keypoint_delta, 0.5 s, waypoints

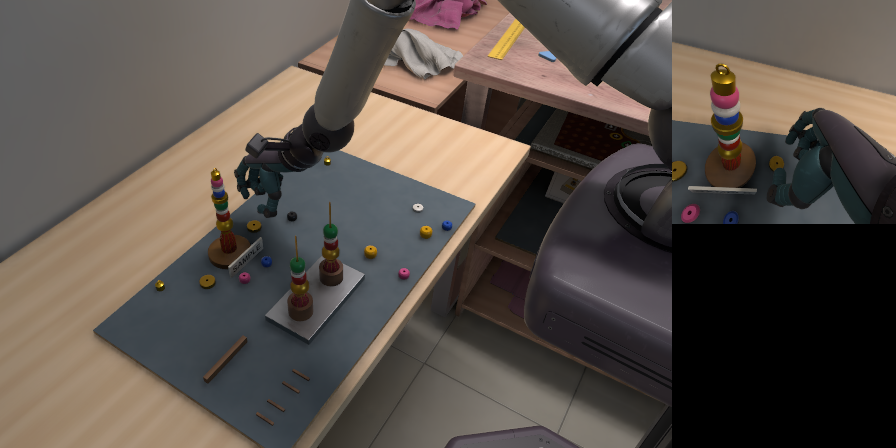R -148 684 774, -26 94 -21, -61 1 79, 21, tips 17 21 107, 17 72 108, 6 44 74, -10 41 66, -22 39 60. Base. Camera 1512, 0 68 73, 100 1 0

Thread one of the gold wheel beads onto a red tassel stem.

R494550509500499501502499492t500500500i500500500m500500499r500500499l500500500 B500500500
